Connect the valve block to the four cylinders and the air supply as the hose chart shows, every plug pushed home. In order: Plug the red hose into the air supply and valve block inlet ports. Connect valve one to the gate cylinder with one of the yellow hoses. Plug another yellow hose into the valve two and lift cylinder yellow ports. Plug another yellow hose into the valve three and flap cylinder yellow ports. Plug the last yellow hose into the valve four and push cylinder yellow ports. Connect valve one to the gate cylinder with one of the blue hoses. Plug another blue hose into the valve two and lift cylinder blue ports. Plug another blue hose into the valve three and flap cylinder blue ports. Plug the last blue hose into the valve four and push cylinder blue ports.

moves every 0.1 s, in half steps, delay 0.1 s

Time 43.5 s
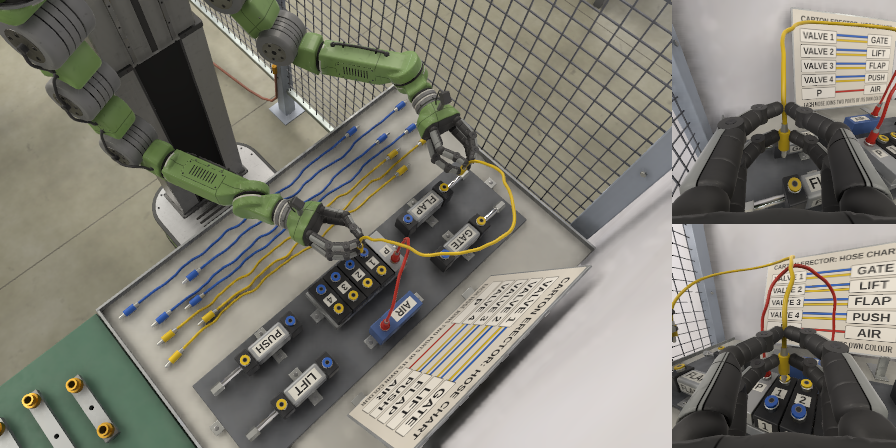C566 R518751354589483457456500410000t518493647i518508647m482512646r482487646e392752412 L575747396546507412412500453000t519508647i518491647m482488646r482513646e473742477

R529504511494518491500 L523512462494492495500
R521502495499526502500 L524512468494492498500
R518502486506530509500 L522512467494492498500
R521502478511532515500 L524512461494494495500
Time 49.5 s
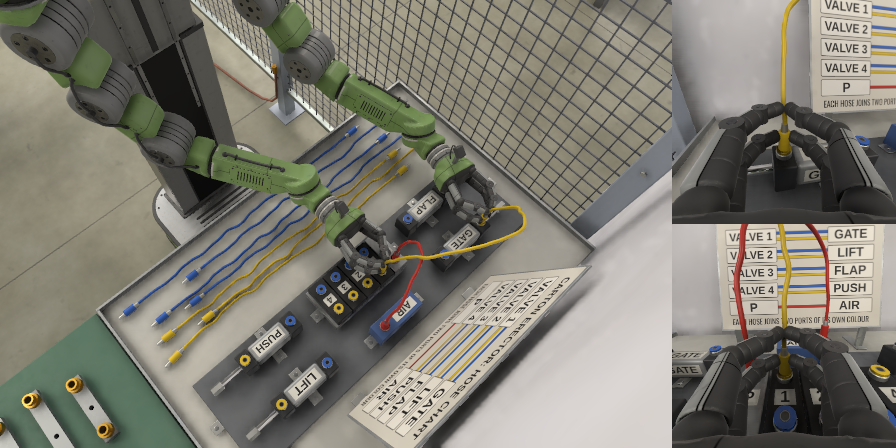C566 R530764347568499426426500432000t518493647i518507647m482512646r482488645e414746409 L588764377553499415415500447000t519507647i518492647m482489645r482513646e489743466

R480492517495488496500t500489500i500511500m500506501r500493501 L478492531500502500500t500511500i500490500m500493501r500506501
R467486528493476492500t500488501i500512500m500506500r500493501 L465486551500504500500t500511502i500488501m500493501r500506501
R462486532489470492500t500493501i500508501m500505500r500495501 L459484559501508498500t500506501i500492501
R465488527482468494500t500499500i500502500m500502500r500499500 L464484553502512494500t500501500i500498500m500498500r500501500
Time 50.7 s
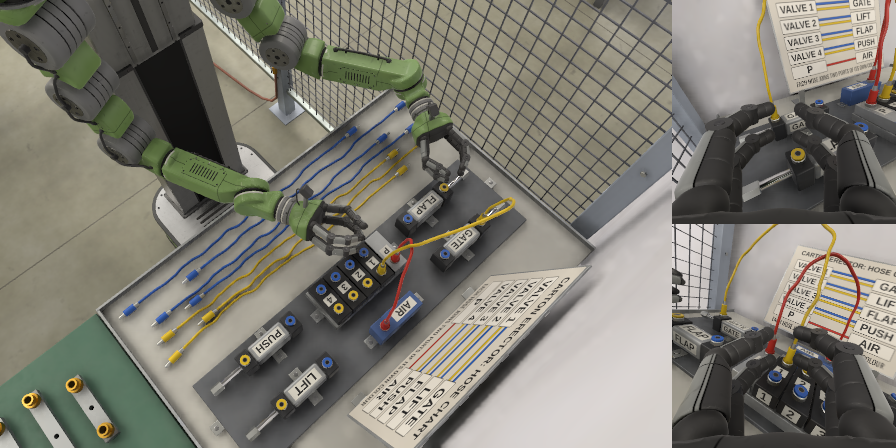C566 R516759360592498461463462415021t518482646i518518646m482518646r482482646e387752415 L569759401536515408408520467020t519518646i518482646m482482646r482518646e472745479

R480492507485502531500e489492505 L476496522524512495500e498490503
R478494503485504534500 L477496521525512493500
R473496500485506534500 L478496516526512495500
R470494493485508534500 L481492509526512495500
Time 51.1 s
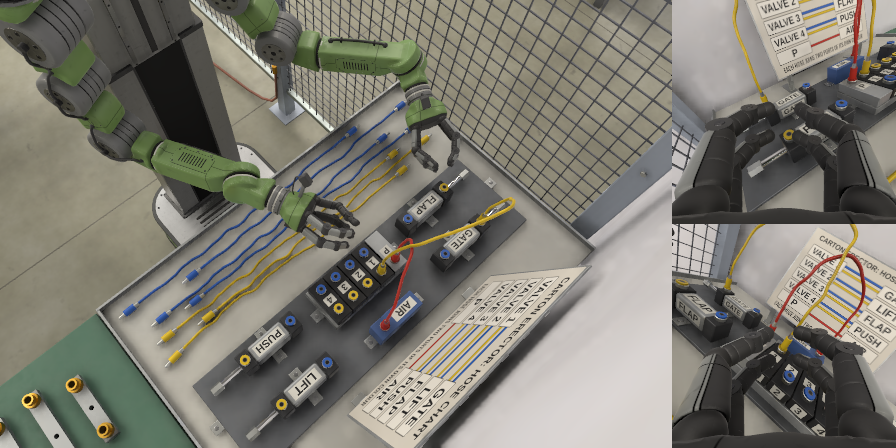C566 R511759361590515458472444422021t518482646i518518646m482518646r482482646e383751417 L565758406529530409406529480020t519518646i518482646m482482646r482518646e471743480

R469494485487508535500 L486494502526510495500
R468496476488510536500 L490496497526508495500
R465498470488510536500 L490498493526506495500
R460500466491510536500 L489500492526508495500
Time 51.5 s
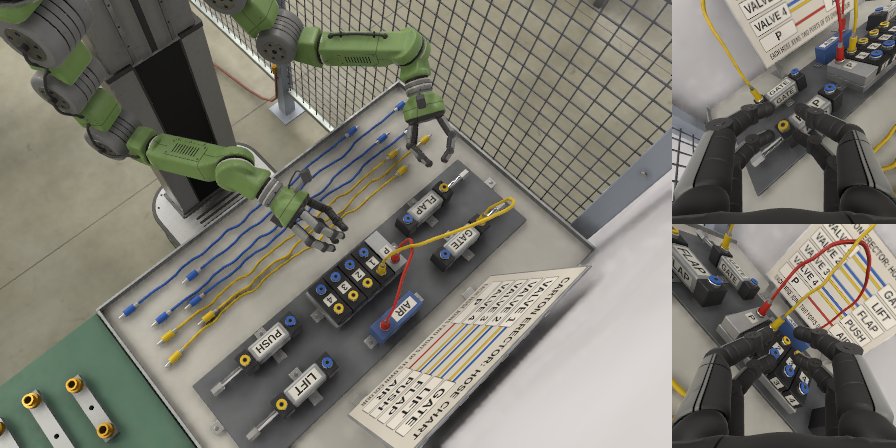C566 R504758357580533450484431429021t518482646i518518646m482518646r482482646e383750416 L562758406525546415407536492020t519518646i518482646m482482646r482518646e473741478

R454504461493508537500 L487502491528508493500
R452506457494504538500 L487504491529510494500
R449508455496502539500 L487508491528510496500
R447510454498500540500 L490508490528510496500
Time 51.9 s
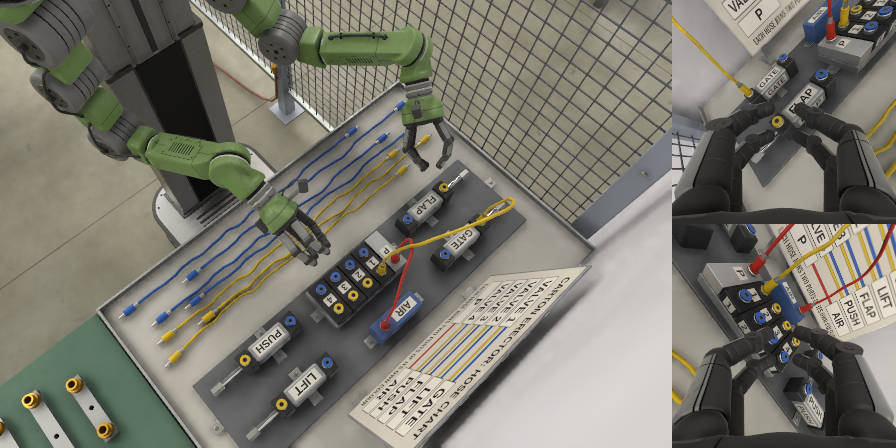C566 R494760348567550445501425433021t518482646i518518646m482518646r482482646e386749415 L560760404522562425409540506020t519518646i518482646m482482646r482518646e475739476

R447512451500498540500 L488512489528512496500
R445512450502498538500 L487512491530512497500
R443512449504496538500 L489512492530512497500
R443512449506494539500 L489512492530514497500
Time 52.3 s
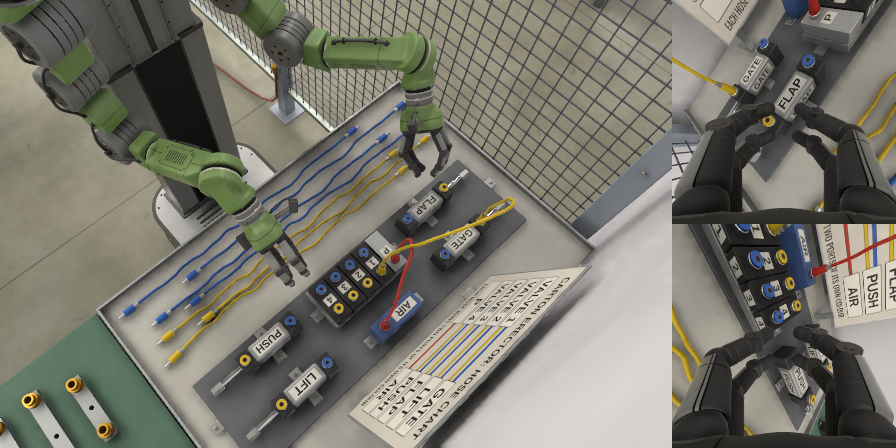C566 R482763338551567446524429434021t518482646i518518646m482518646r482482646e391748411 L557763402518576438411540522020t519518646i518482646m482482646r482518646e479737472

R439512448507494538500 L489510495530516497500
R433510449510494537500 L486512499531516498500
R422510448513492537500 L482512504532516501500
R415510447517492535500 L477510508532516501500
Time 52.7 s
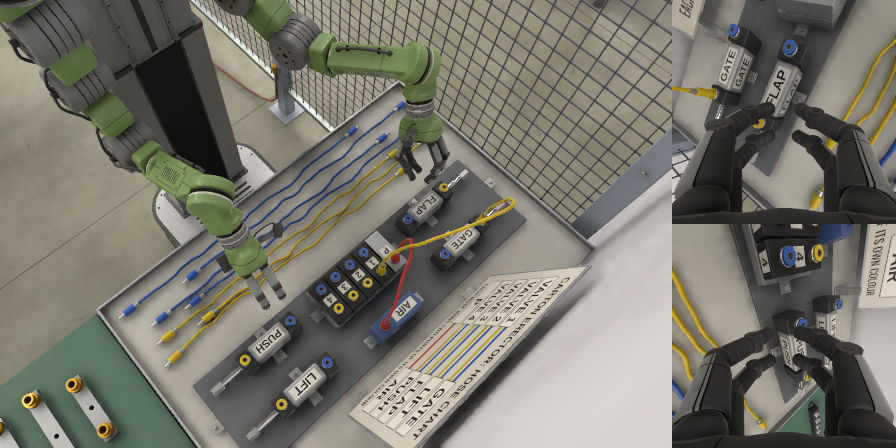C566 R468766326533582453546443432020t518482646i518518646m482518646r482482646e397745404 L555766402513588455415534541020t519518646i518482646m482482646r482518646e483734467

R409510448521492533500 L475508511530518502500
R405510450523492529500 L473512517532520504500
R405510453524490528500 L474512518531520505500
R412510458527488525500 L474512518530520507500
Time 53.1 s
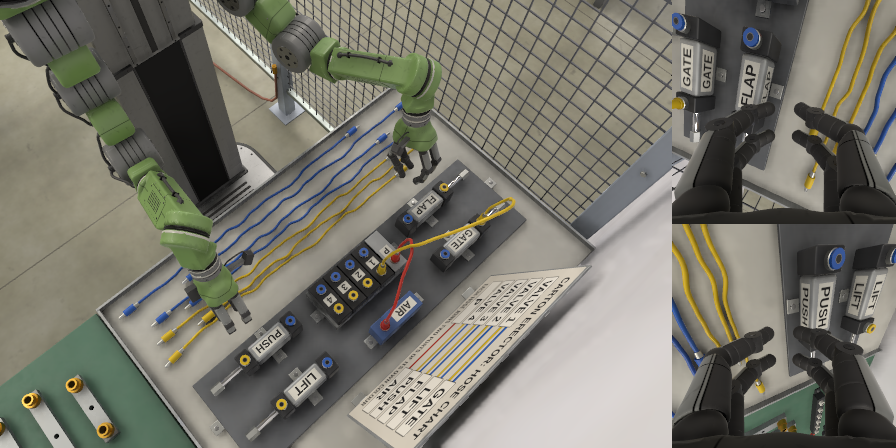C566 R448769316516594469561466429020t518482646i518518646m482518646r482482646e399741393 L550769405507597475422521559020t519518646i518482646m482482646r482518646e485731463

R423510463529484521500 L475510517528518506500
R435512470530482517500 L481510513524518505500
R441512472529484511500 L482514514518516506500
R442516475527490507500 L484516515514514505500
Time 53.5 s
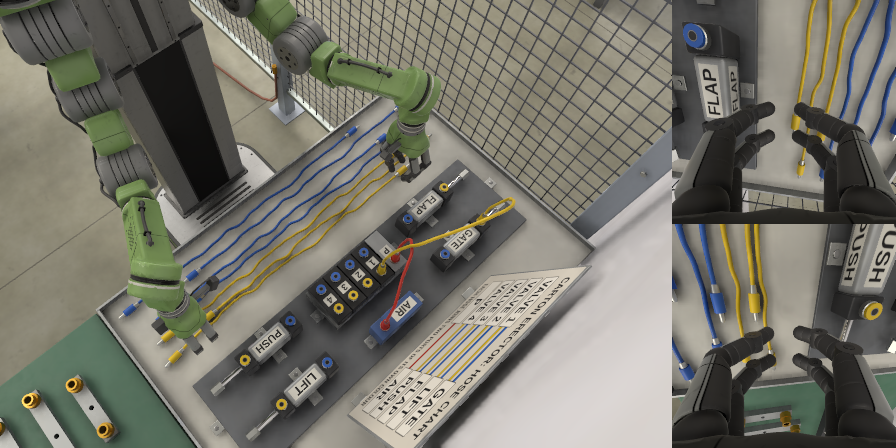C566 R432772308505599491573491432020t518482646i518518646m482518646r482482646e400734380 L545772409501600493430506571020t519518646i518482646m482482646r482518646e486728460

R456512482518496506500 L488514513509508504500
R479504495508498503500 L492506507
R494498501
hold
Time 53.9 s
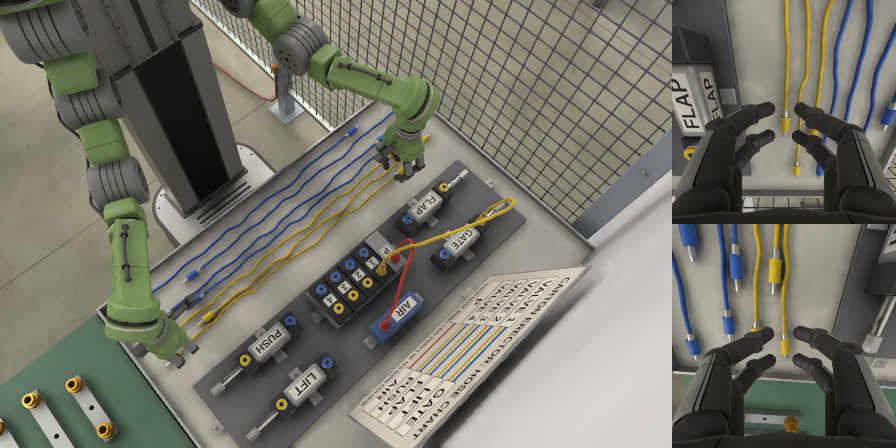C566 R425775305502600503576501435020t518482646i518518646m482518646r482482646e399731375 L543774411498600499434500575020t519518646i518482646m482482646r482518646e485728460

hold
hold
hold
R502500504
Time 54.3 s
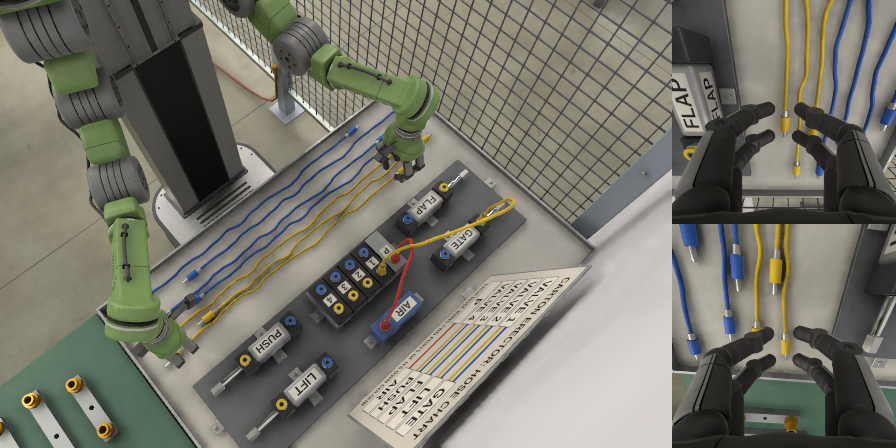C566 R425775305502600502576500435020t518482646i518518646m482518646r482482646e399731375 L543774411498600498434500575020t519518646i518482646m482482646r482518646e485728460

hold
R500498503
hold
hold
R500514503t500502500i500498500m500498500r500502500 L499518504t500498500i500502500m500502500r500498500
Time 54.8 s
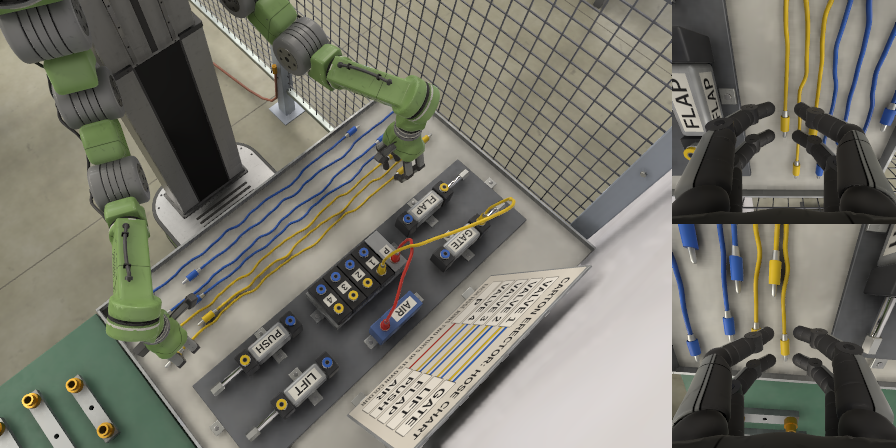C566 R425775306502600502576500435020t518482646i518518646m482518646r482482646e399731375 L543774411498600498434500575020t519518646i518482646m482482646r482518646e485728460

R500530503t500505499i500493498m500493498r500507498 L500534507500498500500t500495499i500508498m500507498r500492498
R500534503t500501500i500498500m500499500r500501500 L498538506t500499500i500501500m500501500r500499500
R499530502498500499500t500505499i500493498m500493498r500507498 L498532503498498499500t500495499i500508498m500507498r500492498
R498524503t500499501i500502501m500502501r500498501 L499524502t500501501i500497501m500498501r500503501
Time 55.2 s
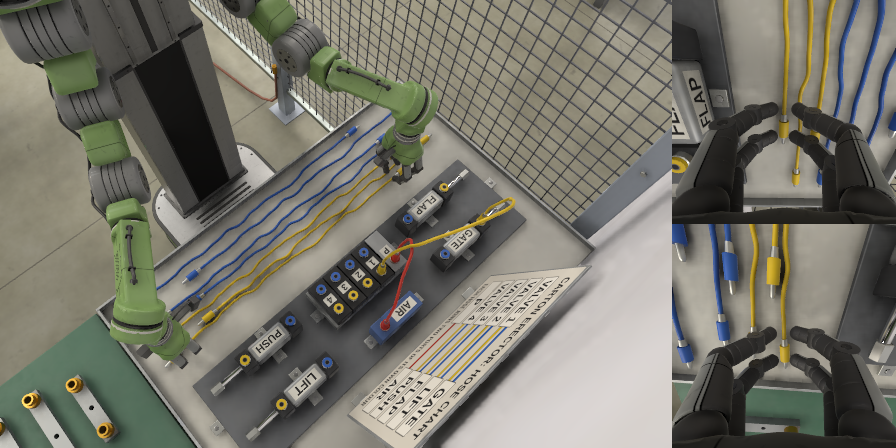C566 R425781306502600502576500435014t518485646i518515646m482514646r482486646e399734376 L543781412498600499433500574013t519516646i518486646m482485645r482514646e484731461

R498516503 L499518502
R500512503 L504508498500504500500
R500510503 L508504493500508500500
R499510502 L509500492
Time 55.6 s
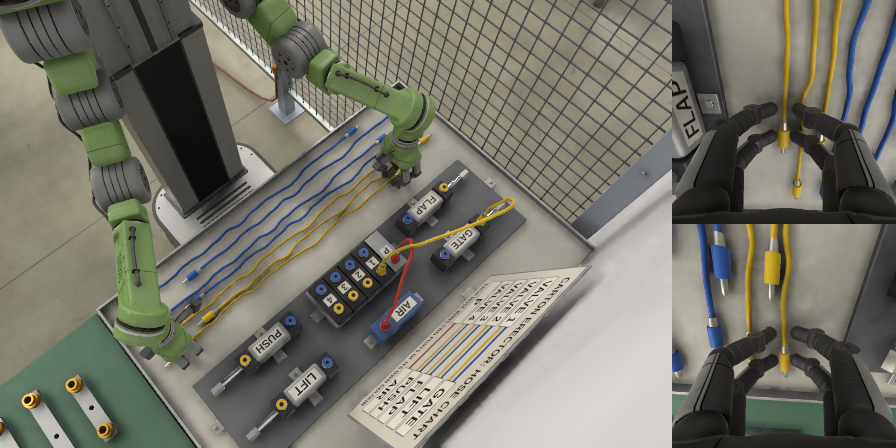C566 R425785306502600502576500435015t518484647i518516646m482515646r482484646e399735376 L543784411498600498434500575016t519516647i518484646m482484646r482516646e485732460

R499510502m500501500 L504500495
L500500500
L496504505
Rr500499501 L495508504
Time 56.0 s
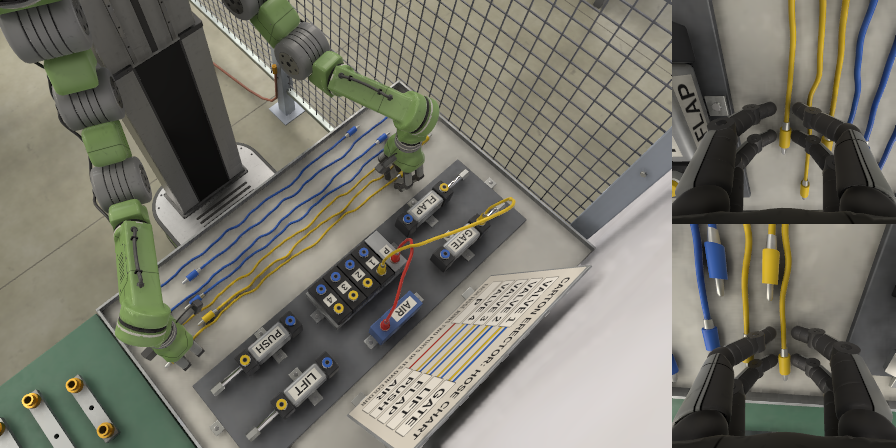C566 R425786306502600502576500435015t518484647i518516646m482515646r482484646e399735377 L544785410498600498435500576016t519516647i518484646m482484646r482516646e486732460

Rt500499500 L496508502
Rm500502501 L499506502
hold
Rr500498501 Lm500500501r500500501
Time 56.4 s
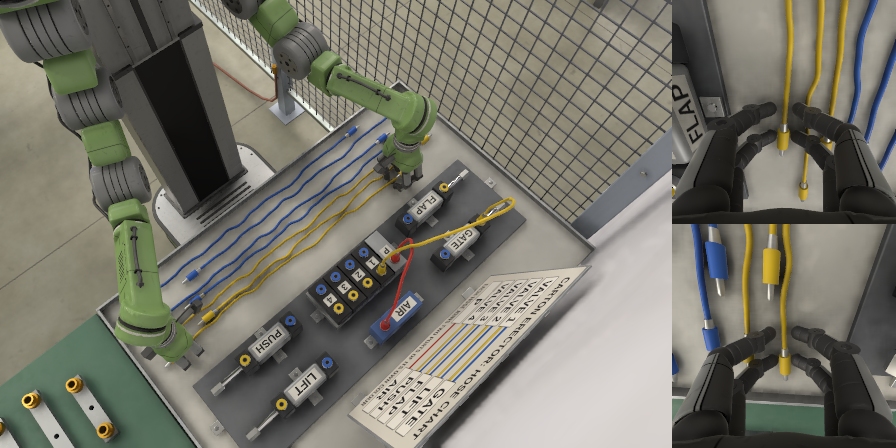C566 R425786306502600501576500435016t518484647i518516646m482516646r482485646e399735377 L544786411498600498435500576016t519516647i518484646m482484646r482516646e485732460

hold
Rt500503500i500498500m500499501r500501501 Lt500497500i500502500m500501501r500498501
Rt500506500i500496501m500496501r500504501 Lt500495500i500505500m500504500r500496500
Ri500495500m500496500 Lt500495500m500505500r500495500
Rt500506500i500495500m500494500r500505500 Lt500495500i500505500m500505500r500495500
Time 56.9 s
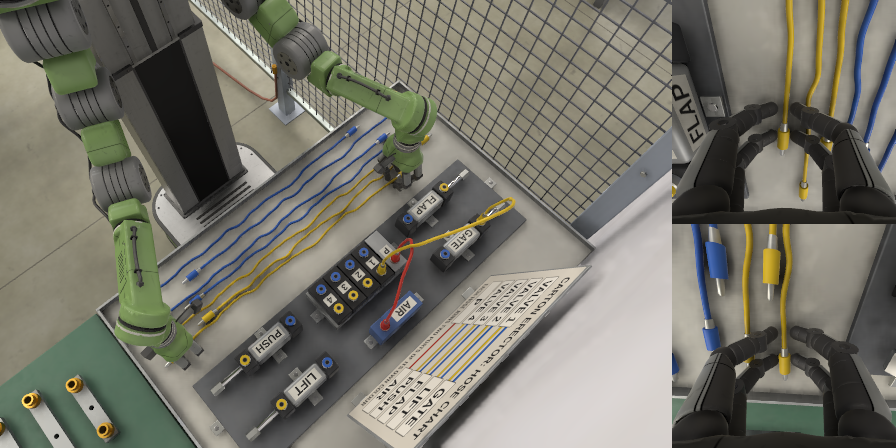C566 R425786306502600501576499435008t518489647i518513647m482514647r482486647e399735376 L544786410499600498435500576009t519512647i518487647m482486647r482514646e486732460

Rt500506500i500494500m500499500r500501500 Lt500495500i500505500m500499500r500501500
Rt500506500i500495500 Lt500495500i500505500m500499500r500501500
Rt500506499i500494499 Lt500494500i500505500
Rt500508499i500493499 Lt500493499i500506499
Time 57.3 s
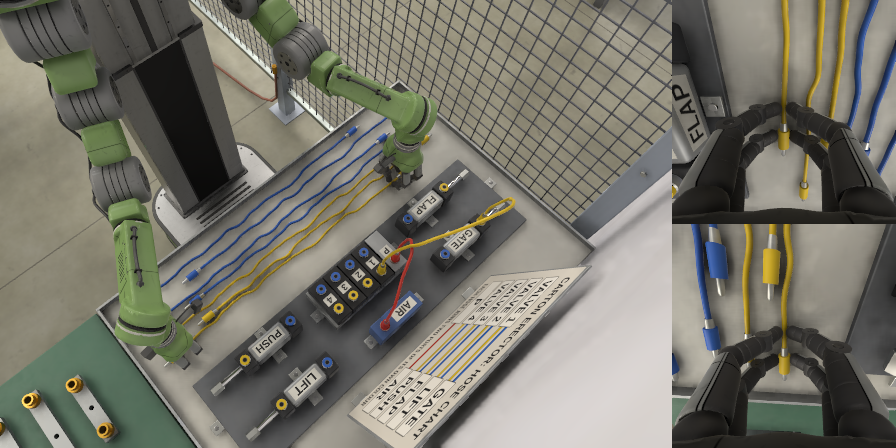C566 R425786306502600501576500435002t518492648i518510648m482514647r482487647e399735376 L544786411498600498435500576003t519509648i518490647m482486647r482515646e486732460

Rt500503498i500497498m500498499r500502499 Lt500497499i500503499m500501500
Rt500508496i500490496m500491497r500508497 Lt500492497i500510496m500508498r500492498
Rt500513494i500483492m500484494r500515494 Lt500488494i500516493m500514495r500486495
Rt500516493i500479490m500480492r500519492 Lt500485492i500520490m500518492r500482492
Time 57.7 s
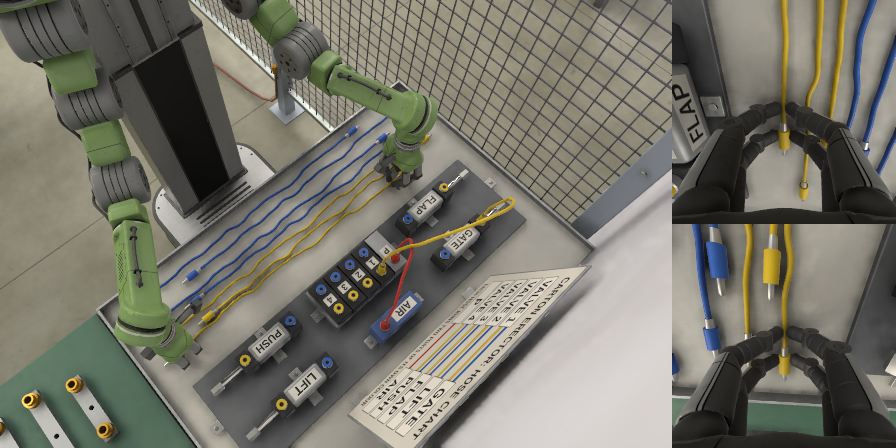C566 R425786306502600502576500435002t518493648i518510648m482513647r482488647e399735376 L544786411498600498435500576002t519508648i518490648m482487647r482513646e486732460

L497508500500500500500t500485493r500483493
Lr500484493
Lm500516493
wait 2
R504472498498506496500 L501472496497492498500
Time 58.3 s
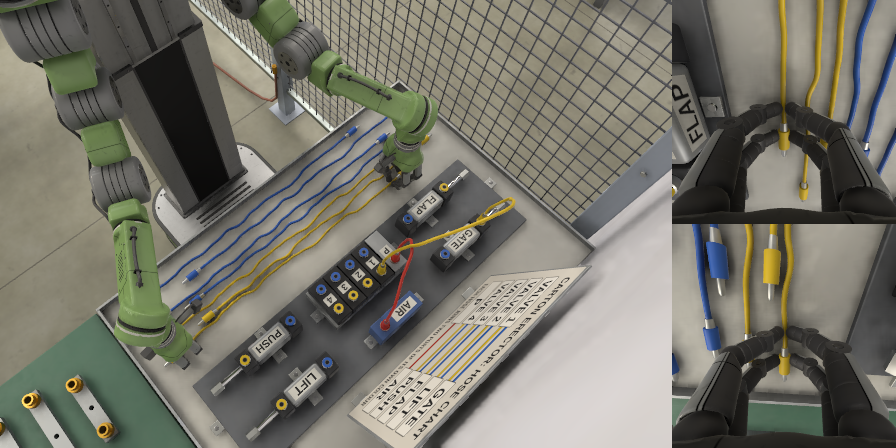C566 R425786306502600502576500435001t518493648i518510648m482513647r482488646e399735376 L544786411498600498436500576002t519508647i518490647m482488646r482513646e486732460

R508440496496512492500 L503440492496484495500
R506430495492520487500 L504432491492476491500
R505442496493526482500 L500446493489470492500
R505450496493530480500 L502454491486468492500
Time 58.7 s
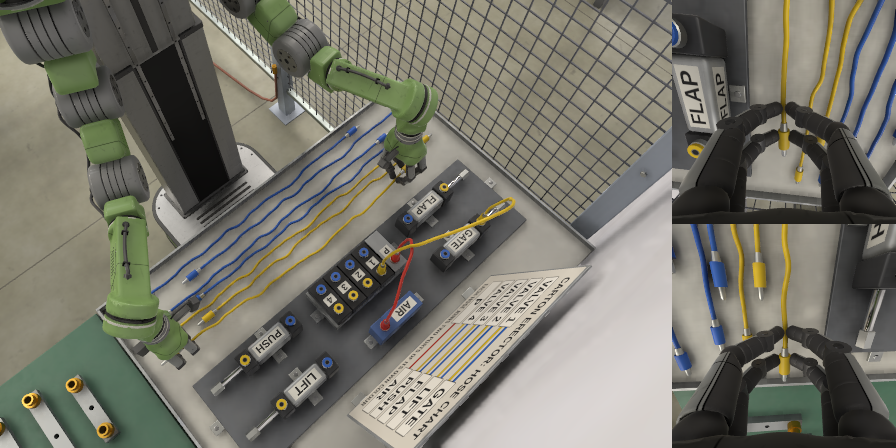C566 R427774304511599496566490425001t518493648i518510648m482513647r482488646e397733377 L545774408504600493424508564002t519508648i518490647m482488646r482513646e484729461

R508456493492528477500 L504460491484468491500
R509460492492526474500 L505466489483468490500
R510460490493526472500 L507468488482470491500
R510462493493524472500 L505468486480472490500
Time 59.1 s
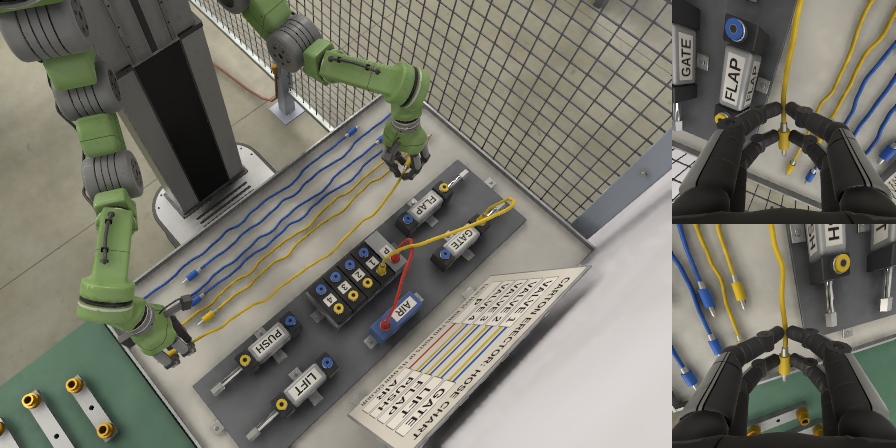C566 R430764302527595487546475415001t518494648i518510648m482513647r482488646e394733380 L546766405513597482412520543002t519508648i518490647m482488646r482513646e481729463

R509464492494524471500 L504470488478472489500
R509468492495522469500 L502472487477474491500
R510470493494520468500e492502507 L501474486476474492500e485518511
R510474493494520468500 L501478486475476494500
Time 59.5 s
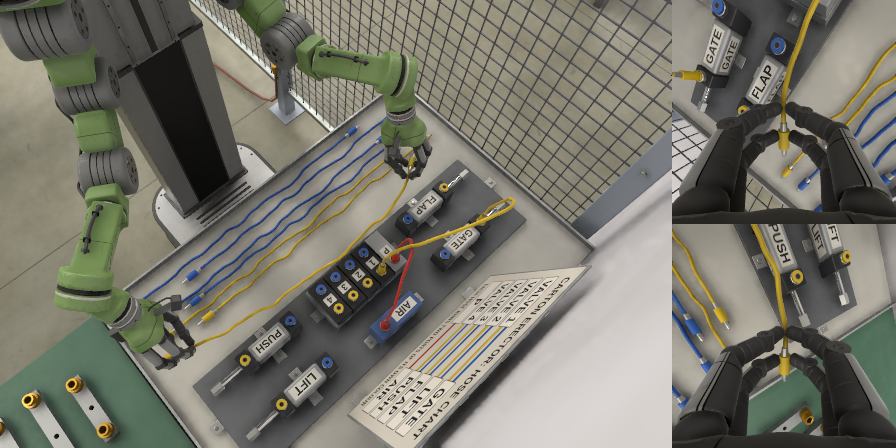C566 R433757299545587477524464410000t518494648i518510647m482513647r482488646e391734383 L547760401525592470407532520002t519508648i518490647m482488646r482513646e477732466

R509480494496520468500 L501484486473476493500
R508482496498518466500 L501484486473476493500
R508484496499516464500 L498486486472478494500
R508484496499516464500 L498486486469478495500
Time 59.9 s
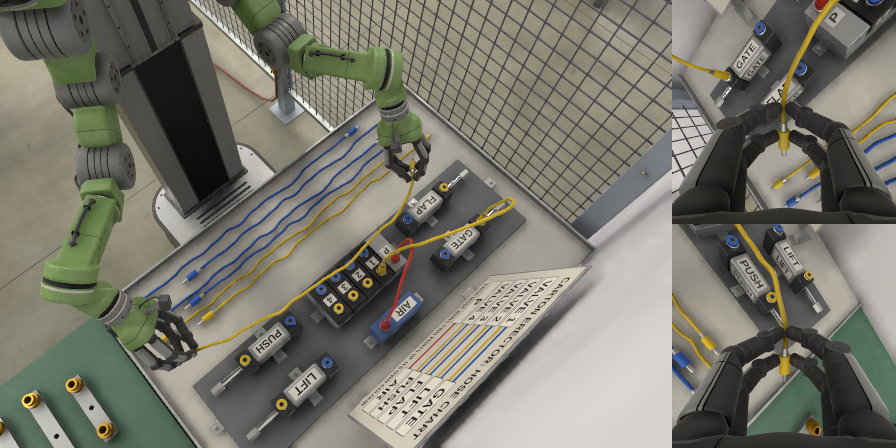C566 R435753298561573469502459409000t518494648i518509647m482513647r482488646e388737388 L548756397535584458407537497001t519508648i518490647m482488646r482513646e472735470

R508484496500516466500 L498488486469480495500
R508486496500514466500 L498490486469480495500
R506486495502514467500 L498488486468480496500
R508488496503514465500 L498490486467482498500
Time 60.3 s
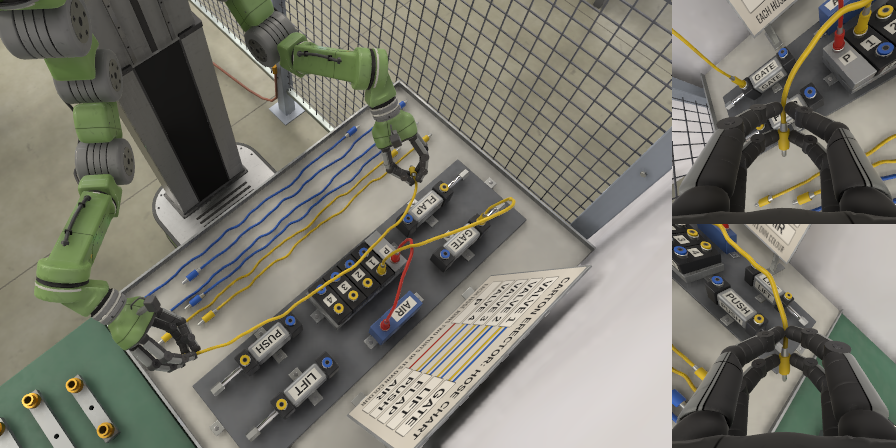C566 R437749296573556462481462409000t518494648i518509647m482513647r482488646e386740392 L548753393545571446411537474001t519508648i518490647m482488646r482513646e467739475

R508488496504512464500 L499490484467482498500
R505490496505510466500 L496492485466482500500
R506490495506510468500 L496492485466484500500
R508494496510510470500 L496496485464484501500
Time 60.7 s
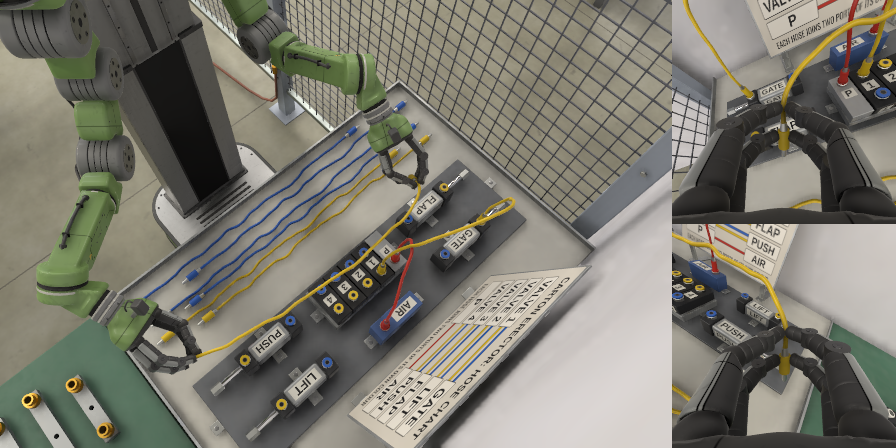C566 R439747294582539457466473410000t518494648i518509647m482513647r482488646e386742396 L548751389553556437415528454001t519508648i518490647m482488646r482513646e461741479

R508496496510510470500 L495498484463484503500
R509498494511508471500 L493500482465486504500
R511500495513506472500 L490500483465488504500
R515500493513506475500 L482500477463490503500
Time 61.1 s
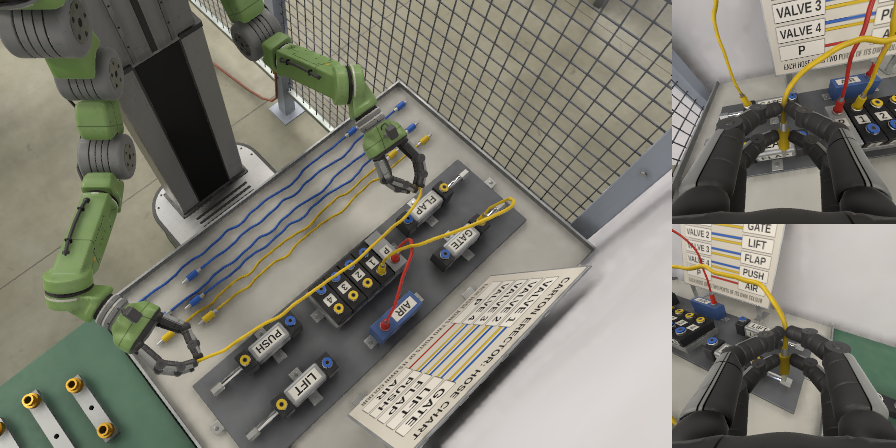C566 R441746293586525455456490411000t518494648i518509647m482513647r482488646e385743397 L547751385559541430421511440001t519508648i518491647m482488646r482513646e458743483

R519500494511506478500 L472502470464492498500
R525498496505504484500e506512499 L459502458465500490500e492504511
R529500501498502489500 L444502444467508484500
R531500505496502492500 L435502440471516482500
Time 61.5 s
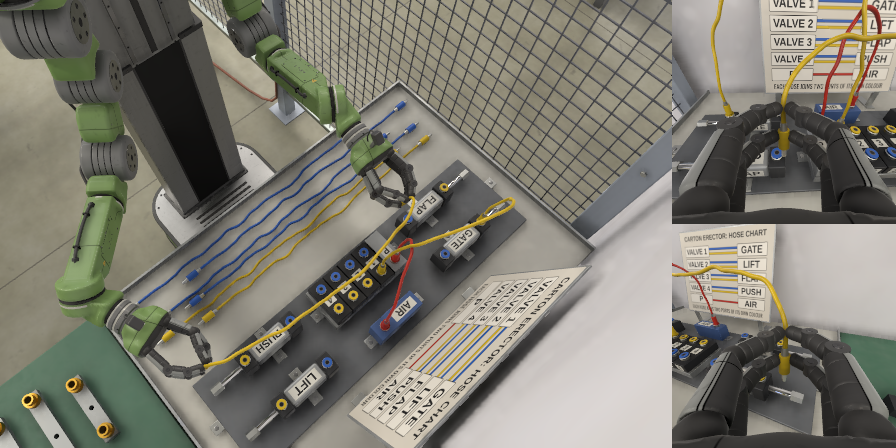C566 R447746291587516454453500412000t518494648i518509647m482513647r482488646e386745397 L538751375561519423421500438001t519508648i518491647m482488646r482513646e455745486

R532498506498504493500 L432502440474522481500
R537498507498506493500 L432504438475526484500
R540500507496508495500 L428502432473524485500
R545504503495510494500 L426502428473522485500
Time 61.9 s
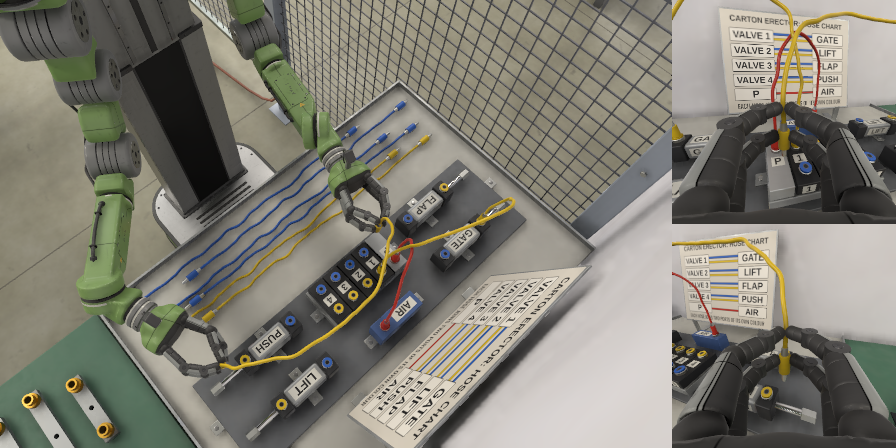C566 R455746292586511450449500414000t518494648i518509647m482513647r482488646e388746399 L524751361548496412412500452001t519507647i518491647m482488646r482513646e457747484

R548506495494510491500 L426504428475520487500
R542510486496510492500 L452504447484506491500
R533512479496508495500 L482502470495490496500
R527510477496508495500 L500504483500482500500
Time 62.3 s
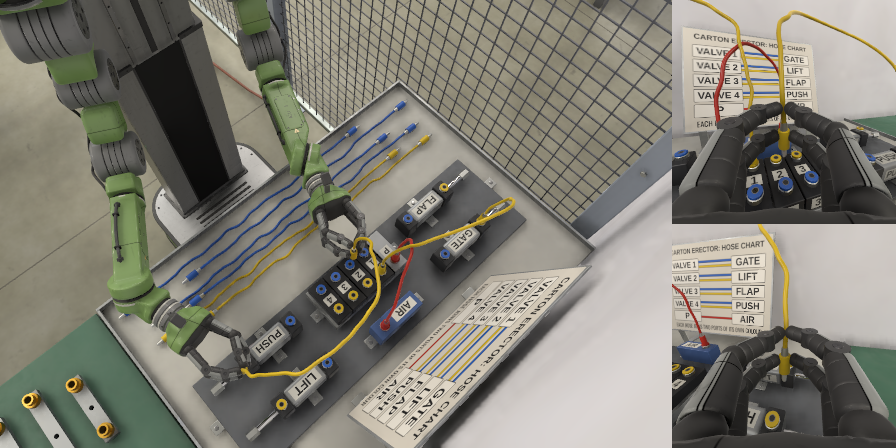C566 R464748289583505444444500417000t518494648i518509647m482513647r482488646e390746398 L514751350544483412410500455000t519507647i518491647m482488646r482513646e460748476

R532512474495508494500 L511504481505476504500
R544516468495508494500 L523504472511470508500e508472452
R554518460495506494500 L530506462516470509500e511468438
R559520457496504495500 L534510458517474510500
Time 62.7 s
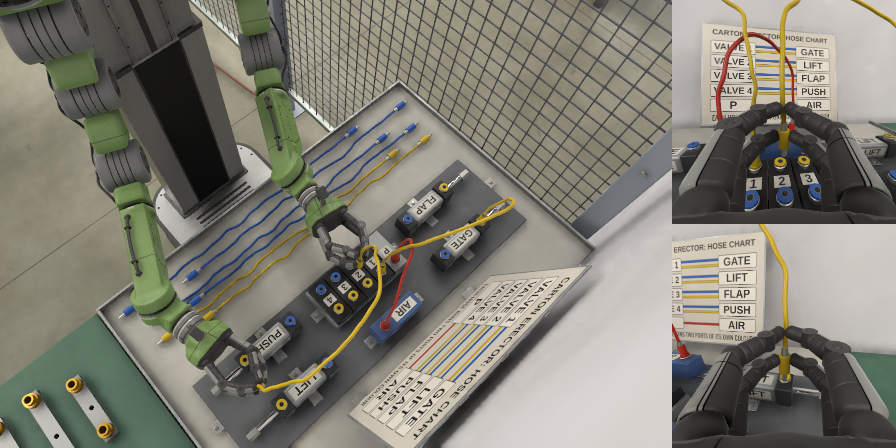C566 R473752281580499440440500420000t518494648i518509647m482513647r482488646e395745390 L519753344561490421421500439000t519507647i518491647m482488646r482513646e462743466

R544514468498502496500 L524506471511482508500
R518504489498502499500 L510500490
hold
R497492508
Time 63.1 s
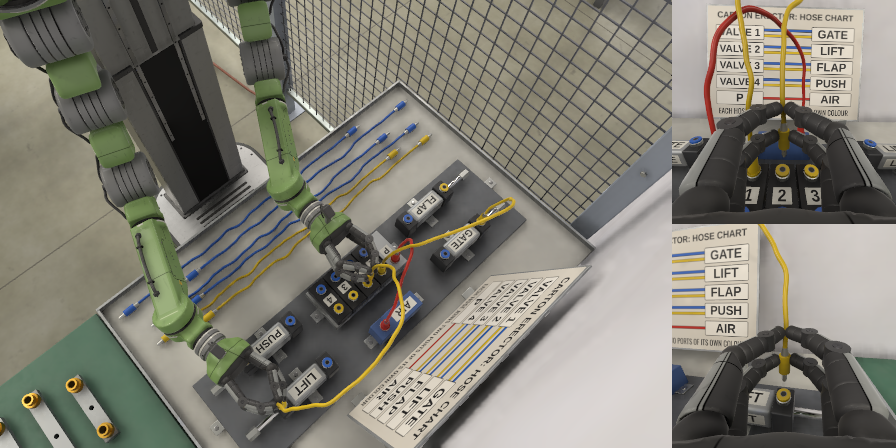C566 R479754276579497439438500421000t518494648i518509647m482513647r482488646e398744385 L522754340567496426426500433000t519507647i518491647m482488646r482513646e463740460

hold
hold
L503500500
L504500501
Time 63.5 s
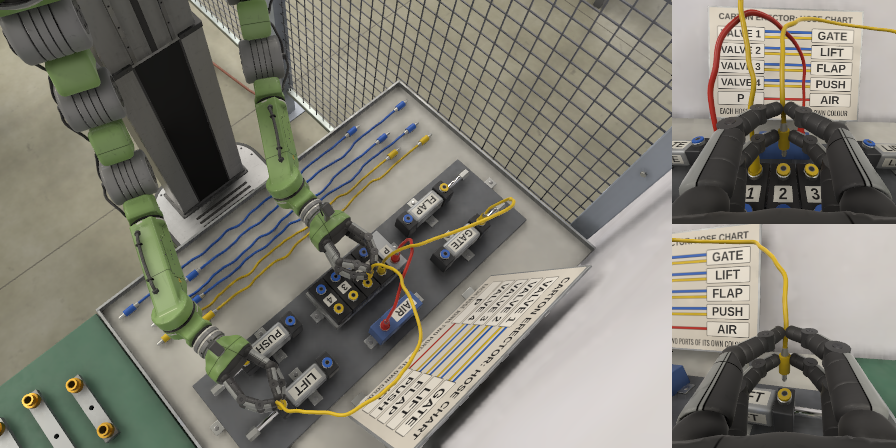C566 R478754277579497438438500421000t518494648i518509647m482513647r482488646e398744385 L522754340567496426426500433000t519507647i518491647m482488646r482513646e463740460

L503498502
hold
hold
hold
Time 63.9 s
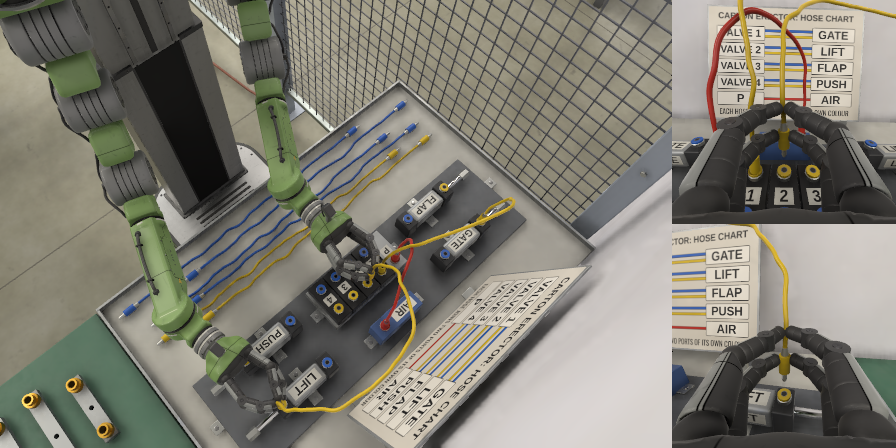C566 R478754277579497439438500421000t518494648i518509647m482513647r482488646e398744385 L523754340567496426426500433000t519507647i518491647m482488646r482513646e463740460

hold
hold
hold
R500512503500498500500 L499512502
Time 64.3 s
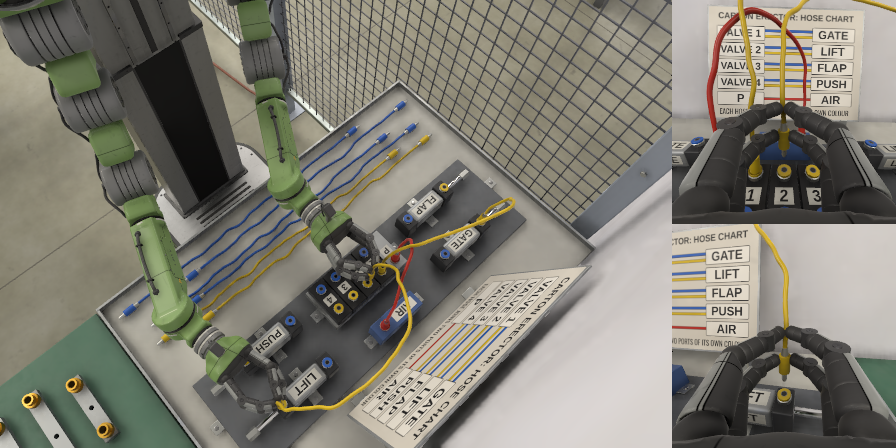C566 R478754277579497438438500421000t518494648i518509647m482513647r482488646e398744385 L523754340567496426426500433000t519507647i518491647m482488646r482513646e463740460

R502526501 L499526502499498502500
R502526501498498499500 L499528502
R500520503 L499522502
R499516504 L498518503
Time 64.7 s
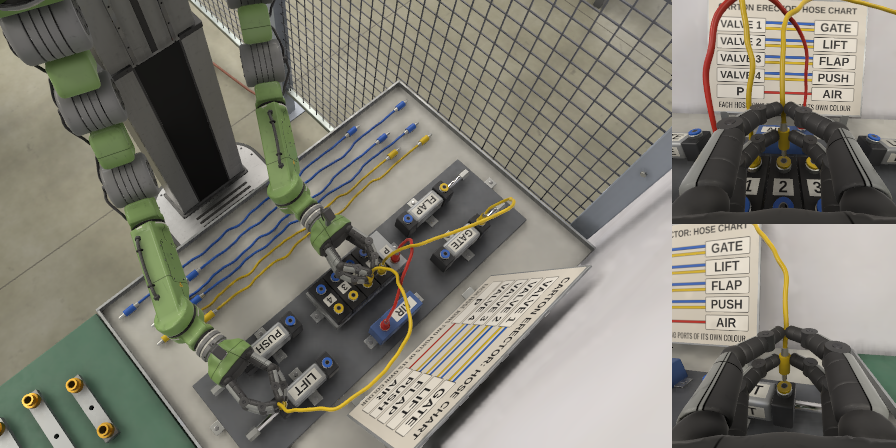C566 R479759276580496440440500420000t518494648i518509647m482513647r482488646e399744384 L523760340568497427427500432000t519507647i518491647m482488646r482513646e463741458

R498514506 L496514502
R498508506 L498508503
hold
hold
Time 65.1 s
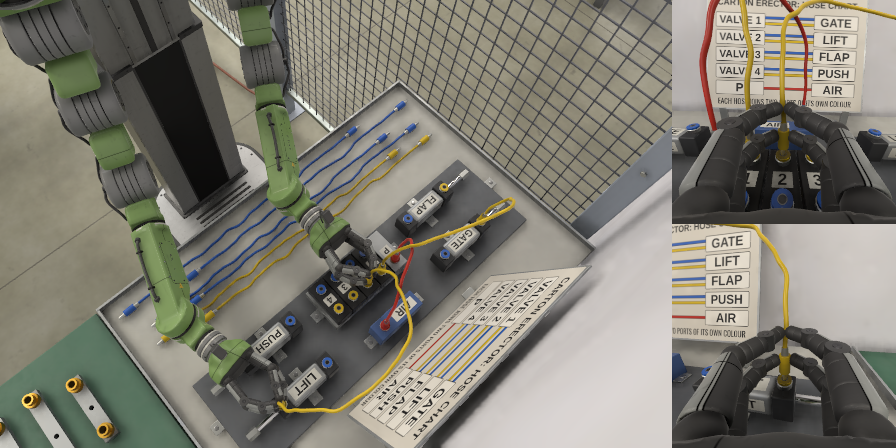C566 R478761277580496440440500420000t518494648i518509647m482513647r482488646e399744383 L522761340568496427427500432000t519507647i518491647m482488646r482512646e463741458

hold
L499502502
hold
R500504503t500518490i500475487m500476488r500523489 L499504502t500483491i500525487m500522490r500479490
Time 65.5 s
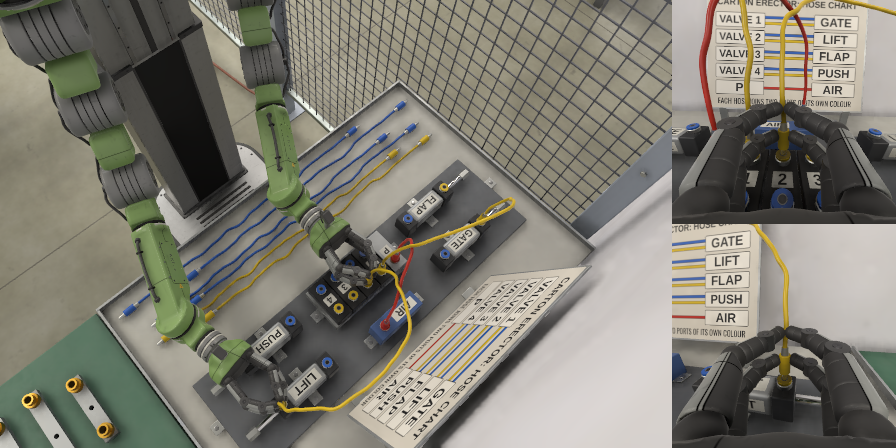C566 R478761277580496440440500420000t518494648i518509647m482513647r482488646e399744383 L522761340568496427427500432000t519507647i518491647m482488646r482512646e463741458

R500510503502500501500t500526483i500463476m500464478r500535479 L499510502502500501500t500474484i500536477m500533480r500467481
R500520503503500502500t500531479i500458470m500459472r500540473 L500518503t500470480i500542470m500539474r500462475
R500530503m500459472 L500526503503500502500t500470480
R500536503504500505500i500458470r500540473 L500532503505500504500r500462475
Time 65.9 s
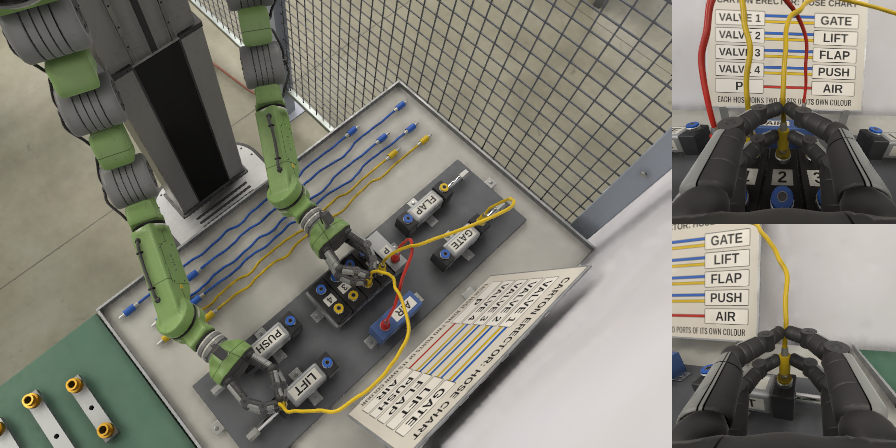C566 R479763277580496440440500420000t518494647i518508647m482512646r482489646e399744382 L522763340568497427427500432000t519506647i518492647m482488646r482511646e463741457

R500536503505500506500 L500534503506500505500m500539474
R499542504 L499540504
R499546502506500505500 L500542503506500505500
R500540500 L502536501r500462474
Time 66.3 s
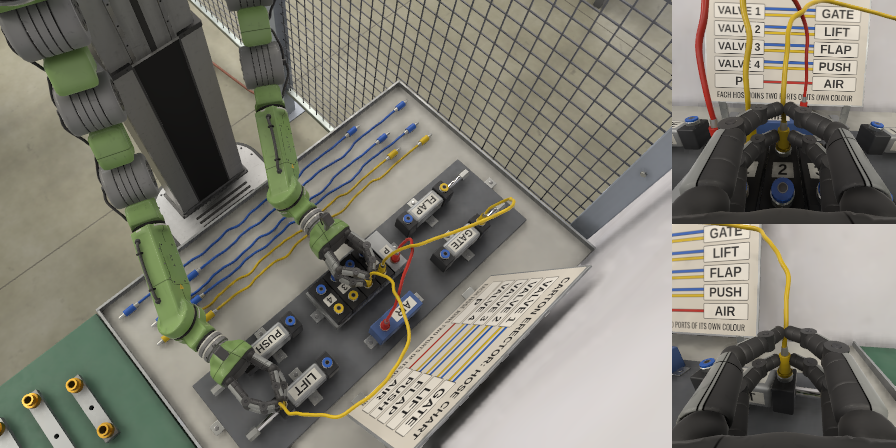C566 R479764277580497440440499420000t518494648i518508647m482512646r482489646e400743381 L522765340568498427427500432000t519506647i518492647m482488646r482511646e464741456

hold
L502536501
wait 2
R502516501503502502500 L502514501503500502500
R502494501503502500500 L502494501502500501500
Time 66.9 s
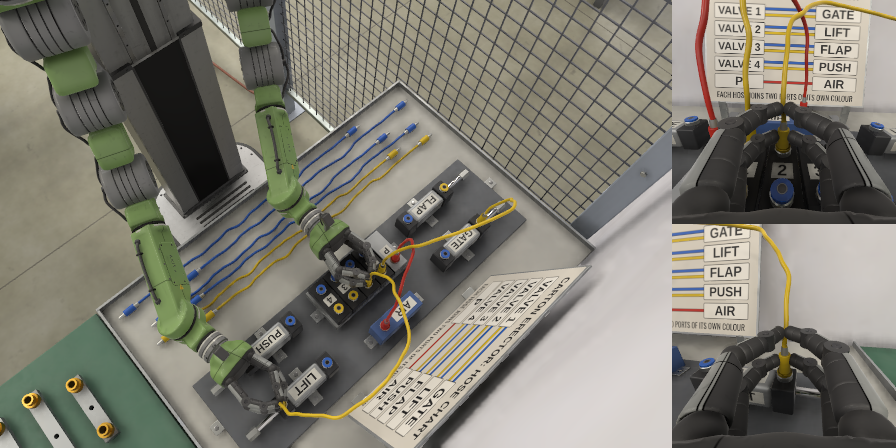C566 R479764277580497440440499420000t518494648i518508647m482512646r482489646e400744382 L522765340568498427427499432000t519506647i518492647m482488646r482511646e464741456

R500490500 L502492501
L500492503500500500500
hold
hold
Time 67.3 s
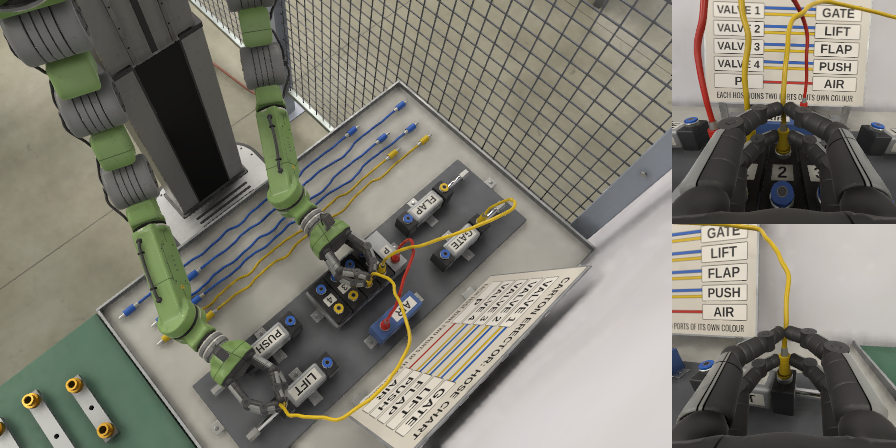C566 R479764277579498439439500421000t518494648i518508647m482512646r482489646e399744384 L522764340568499427427500432000t519507647i518492647m482488646r482511646e463742458

R500496503i500459470m500460473 L499496502r500463475
Rt500522486i500469480m500469482r500530482 L498498503t500479486i500531480m500530482r500471483
R496498505t500503495i500491494m500489494r500510495 L496498505t500497496i500509494m500511495r500490496
R490496510t500489499i500508499m500504500r500495500 L494496508500504500500t500510499i500493499m500496500r500505500
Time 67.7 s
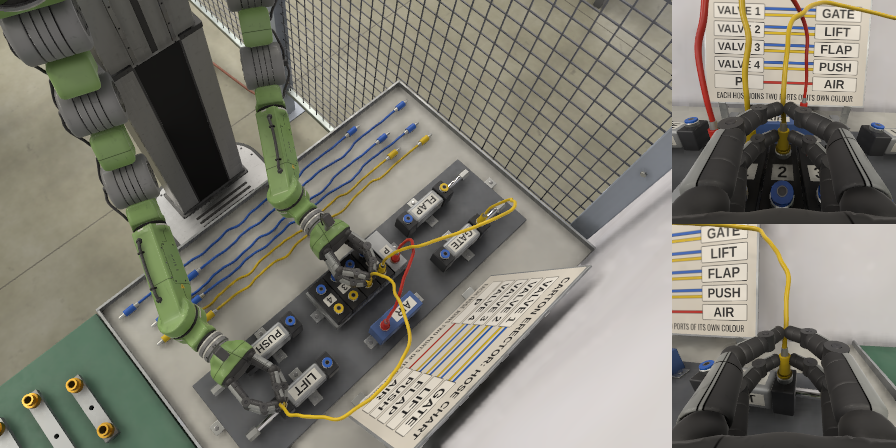C566 R479764277579498439439500421000t518494647i518508647m482512646r482489646e399744384 L522764340568498427427500432000t519507647i518492647m482488646r482512646e463741458

R468490526t500488499i500511500m500506500r500493500 L482490524497514498500t500511500i500490500m500494501r500507501
R444484546t500489500i500512501m500506500r500493500 L472484539495524494500t500511501i500488501m500494501r500507501
R437482555495500504500t500495501i500506501r500496501 L467484545498530489500t500504501i500494501m500496500r500504501
R445482551491500508500t500500501m500501500 L470484540501532486500m500498500r500501500
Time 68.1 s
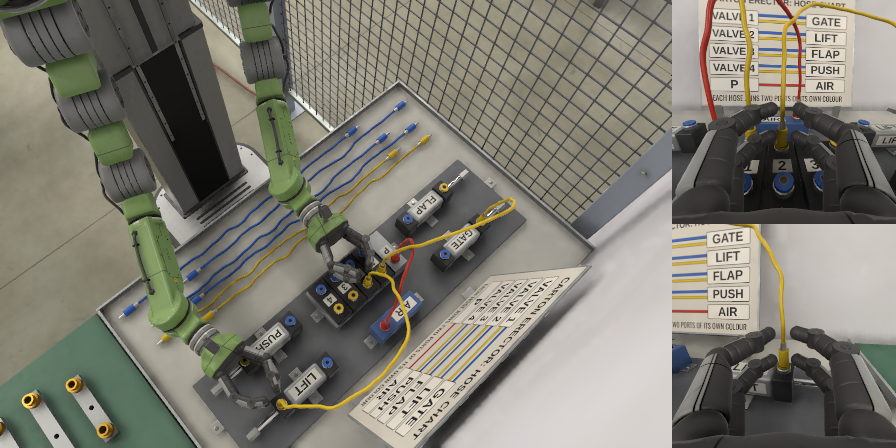C566 R470762283579498439439500421021t518481646i518518646m482518646r482482646e393748394 L518762344559495419419501441021t519519647i518482646m482482647r482518647e461745469

R460490538492498511500 L480492530505526484500m500500499
R473496527493498512500t500501500i500499500r500501500 L487498521506520482500t500499500m500501500
R477496525492500514500 L488498516509516482500
R471494536492500521500 L485496521519512481500
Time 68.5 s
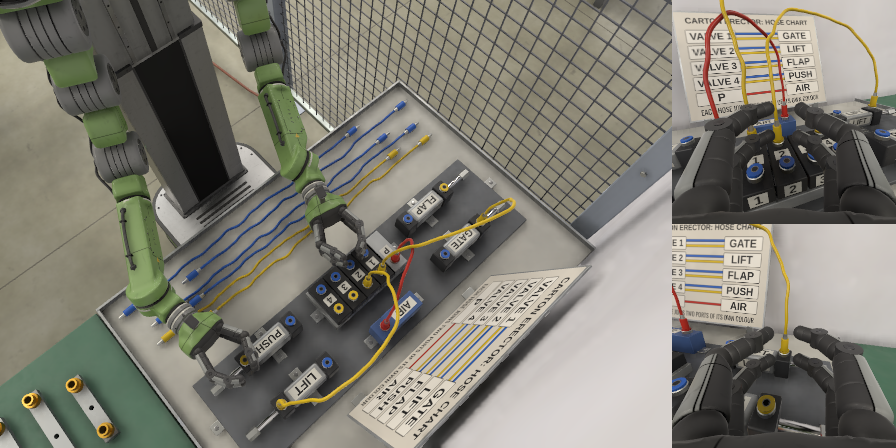C566 R462760291580502439440490421021t518482647i518518647m482518646r482481647e389749403 L513760350542492410411514457021t519518647i518481646m482482646r482518647e459750478

R464490546494498528500 L482492529527506480500
R460488548496496532500e491500526 L482488534530504480500e486476532
R464490543498496533500e494502518 L485488531533504482500e488468526
R471492536501496533500e497504515 L490492527533506485500e490476520
